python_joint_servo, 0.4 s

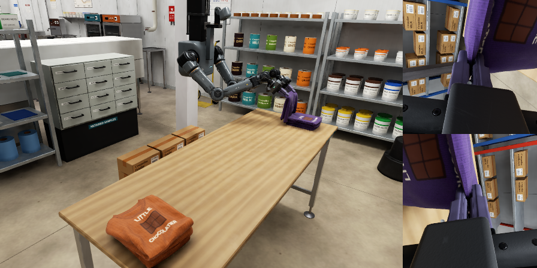R joints 43 -3 -36 78 11 -63 -62, 739 7 215, 84 12 -54, 55 -8 83, 8. L joints 36 -12 6 83 -11 -64 -94, 759 136 214, 80 -24 -55, -55 8 -83, 8. Torso joints 409. Base. Camera 1107 -1979 730, -43 81 -40, 88 48 2
right.servo_j([0.745, -0.048, -0.620, 1.364, 0.195, -1.106, -1.080])
right.gripper.move(0.008)
left.servo_j([0.632, -0.207, 0.106, 1.451, -0.195, -1.122, -1.648])
left.gripper.move(0.008)
torso.move(0.409)
base.move(0.000, 0.000, 0.000)

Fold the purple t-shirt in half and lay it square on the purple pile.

right.servo_j([0.769, -0.071, -0.589, 1.253, 0.188, -1.003, -1.101])
right.gripper.move(0.007)
left.servo_j([0.677, -0.192, 0.106, 1.332, -0.191, -1.019, -1.651])
left.gripper.move(0.007)
